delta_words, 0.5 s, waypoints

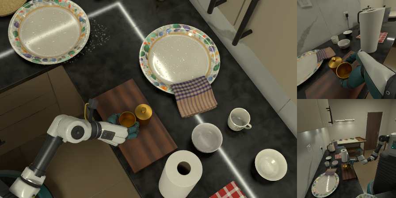R 12 1314 515, 38 67 64, 85 1 -52, 52, tips 15 12 124, 23 78 125, 6 79 125, -10 41 57, -22 41 51. Camera 1404, 6 91 42, 100 -6 0

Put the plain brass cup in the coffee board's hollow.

R left 2 down 1 away 2 tipaway 0 close 15t501515498i499493499m500492498r499501499l500501499
